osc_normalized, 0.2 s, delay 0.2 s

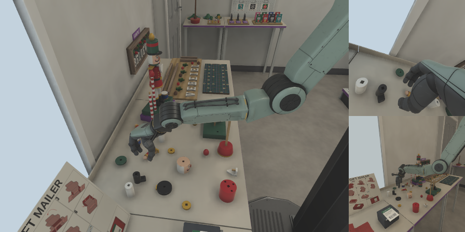R 704 98 101, 3 4 -100, 91 -42 1, 43, tips 19 25 149, 31 87 150, 9 87 150, -13 48 80. Base. Camera 443 652 739, 18 -77 -61, -98 -20 -3

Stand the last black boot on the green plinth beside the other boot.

[0.029, 0.117, -0.052, -0.017, 0.008, 0.223, 0.25, 0.000, 0.000, 0.000, 0.000, 0.000, 0.000, 0.000, 0.000, 0.000, 0.000, 0.000, 0.000, 0.000, 0.000, 0.000]
